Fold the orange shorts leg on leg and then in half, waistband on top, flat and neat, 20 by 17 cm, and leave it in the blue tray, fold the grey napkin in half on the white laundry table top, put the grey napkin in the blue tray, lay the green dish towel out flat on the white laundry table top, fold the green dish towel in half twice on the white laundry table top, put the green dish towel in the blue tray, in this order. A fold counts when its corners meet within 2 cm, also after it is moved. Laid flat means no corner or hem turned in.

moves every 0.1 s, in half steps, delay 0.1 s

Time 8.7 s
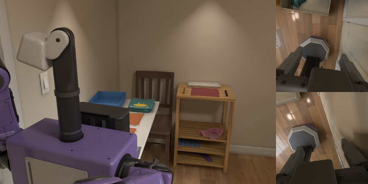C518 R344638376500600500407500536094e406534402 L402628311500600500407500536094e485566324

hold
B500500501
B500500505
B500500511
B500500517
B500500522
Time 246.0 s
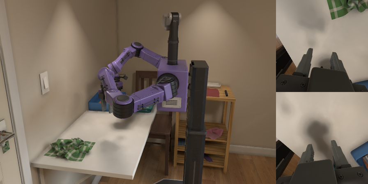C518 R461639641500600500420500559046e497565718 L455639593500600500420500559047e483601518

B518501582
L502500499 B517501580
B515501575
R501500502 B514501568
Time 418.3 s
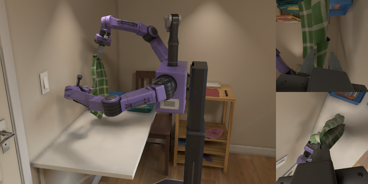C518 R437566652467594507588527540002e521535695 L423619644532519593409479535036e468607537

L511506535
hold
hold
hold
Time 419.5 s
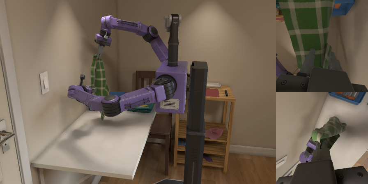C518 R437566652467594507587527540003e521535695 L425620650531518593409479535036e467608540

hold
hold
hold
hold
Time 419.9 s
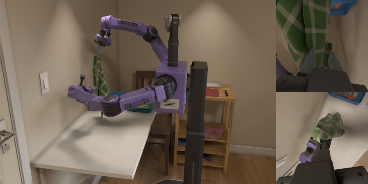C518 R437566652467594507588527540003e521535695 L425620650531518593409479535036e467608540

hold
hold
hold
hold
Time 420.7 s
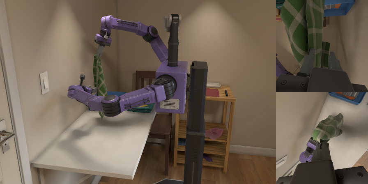C518 R437566652467594507588527540003e521535695 L425620650531518593409479535036e467608540

hold
hold
hold
hold
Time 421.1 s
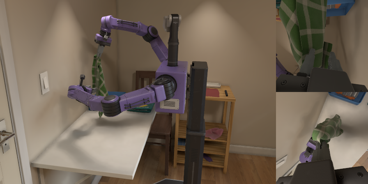C518 R437566652467594507588527540003e521535695 L425620650531518593409479535036e467608540

hold
hold
hold
hold
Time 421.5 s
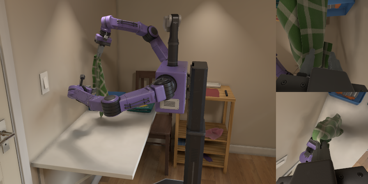C518 R437566652467594507588527540003e521535695 L425620650531518593409479535036e467608540

hold
hold
hold
hold
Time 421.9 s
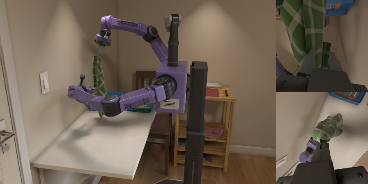C518 R437566652467594507588527540003e521535695 L425620650531518593409479535036e467608540

hold
hold
hold
hold
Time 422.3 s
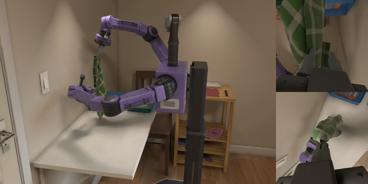C518 R437566652467594507588527540003e521535695 L425620650531518593409479535036e467608540

hold
hold
hold
hold
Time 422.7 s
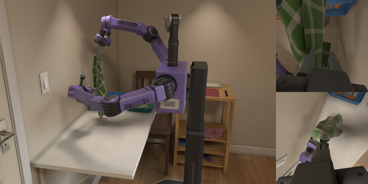C518 R437566652467594507588527540003e521535695 L425620650531518593409479535036e467608540

hold
hold
hold
hold
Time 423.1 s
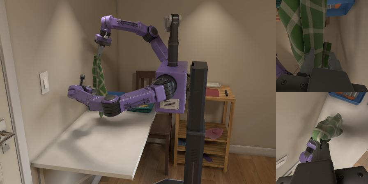C518 R437566652467594507588527540003e521535695 L425620650531518593409479535036e467608540

hold
hold
hold
hold
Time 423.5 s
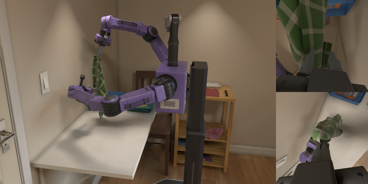C518 R437566652467594507588527540003e521535695 L425620650531518593409479535036e467608540

hold
hold
hold
hold
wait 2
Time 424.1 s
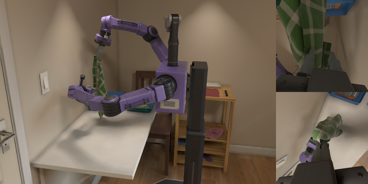C518 R437566652467594507588527540003e521535695 L425620650531518593409479535036e467608540

hold
hold
hold
hold
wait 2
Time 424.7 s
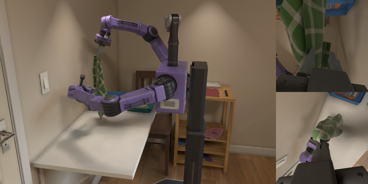C518 R437566652467594507588527540003e521535695 L425620650531518593409479535036e467608540

hold
hold
hold
hold
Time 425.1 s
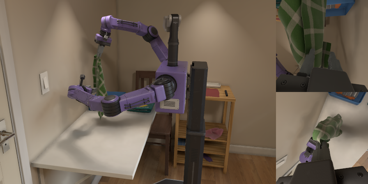C518 R437566652467594507588527540003e521535695 L425620650531518593409479535036e467608540

hold
hold
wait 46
L494496480500500500503
R500500500500498500500 L488492461500500500504
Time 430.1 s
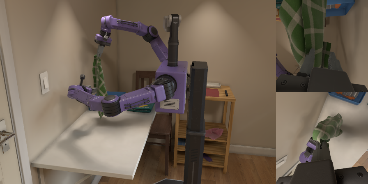C518 R437566652467594507588527540003e521535695 L425620650531518593409479535036e467608540

R500500500500494500500 L483488446
R502500499500492500500 L481488442
R503500501500488500500 L481488442
R502498504500484500500 L481488442500500500504
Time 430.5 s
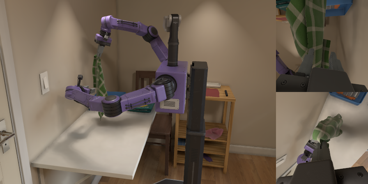C518 R437566652467594506586527542003e521535696 L423618643531518593409479534040e469607536

R502498504500480500500 L481488442
R502498504498478501500 L483488446
R502500504500474500500 L488492461
R503500505500472500500
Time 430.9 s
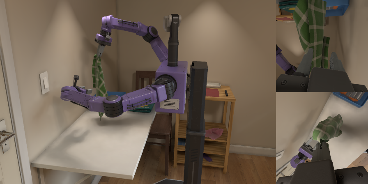C518 R437566652467594503581528551002e521536699 L419617633531518593408479534044e470606532

R503500505500468500500
R503500505500466500500e493516533
R503500505500464500500
R503500505500462500500
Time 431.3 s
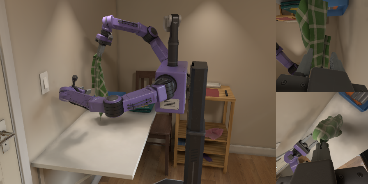C518 R437566653467594497571528565002e520537703 L419616631531518593408479534044e471605532

R503500505500460500500
R504500507500458500500
R505500506500456500500
R504500507500456500500
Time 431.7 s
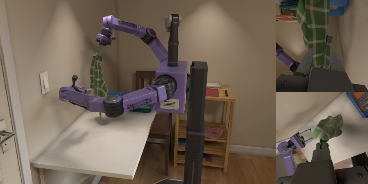C518 R438566654468594489554528579002e519540709 L419616631531518593409479534044e471605532

R503500505500456500500e485524524
R503498505500458500500
R503500505500458500500
R504500507500458500500
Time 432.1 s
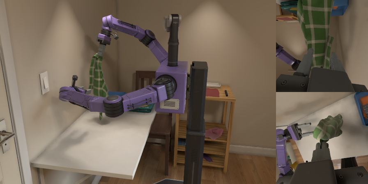C518 R438566655472594481532528591002e517544713 L419616631531518593409479534044e471605532

R504500507500458500500
R504500507500460500500
R505498504500462500500
R502500504500464500500e482520505
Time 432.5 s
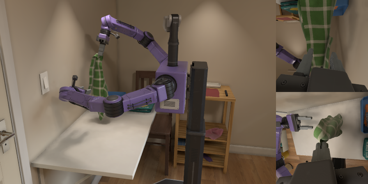C518 R439566656477594475509528596002e515546715 L419616631531518593409479534044e471605532

R504500503500466500500
R502500504500468500500
R503500505500470500500
R502500504500472500500
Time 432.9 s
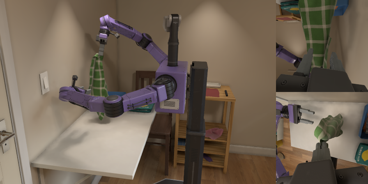C518 R439566657483594471489528596002e512549715 L419616631531518593409479534044e471605532

R504500503500476500500
R501500502500480500500
R501500502500484500500
R501500502500486500500
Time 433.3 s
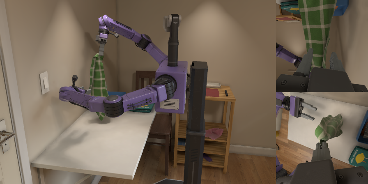C518 R440566657488594469475528593003e511551715 L419616631531518593409479534044e471605532

R501500502500490500500
R503498501500494500500
hold
R502498499500498500500
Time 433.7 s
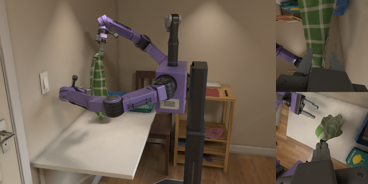C518 R440566658490594468469528591003e510551714 L419616631531518593409479534044e471605532

hold
R500500500
hold
hold
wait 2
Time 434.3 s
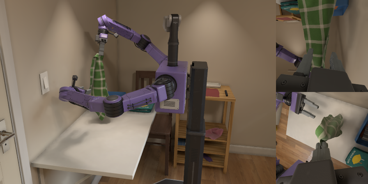C518 R440566658490594468468528591003e510551714 L419616631531518593409479534044e471605532

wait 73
L497502520496502497497
L495506539495504494500
L495508555492504493496
L494510557492504493495
L494508557492502493500
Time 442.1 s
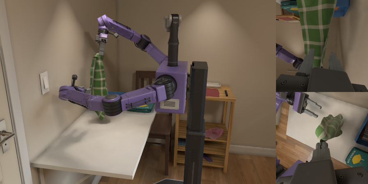C518 R440566657490594468468528591003e510551714 L418617635533520592409482537039e468605536

L498508556492502493500
L501508549
L507508544497500499496
L511510537
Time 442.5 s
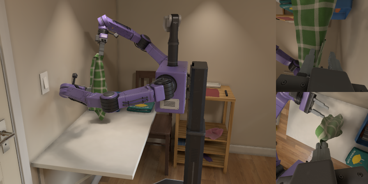C518 R440566658490594468468528591003e510551714 L417618645535523591409488539036e465604545

L514510535500500500500
L516508535
L513508534
L509506522
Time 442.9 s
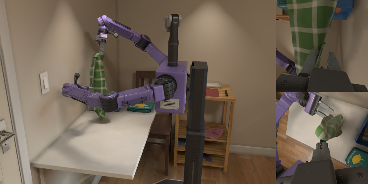C518 R440566658490594468468528591003e510551714 L419620651536523591409488539032e464605548

L505504513500500500497
L501500502500500500497
hold
hold
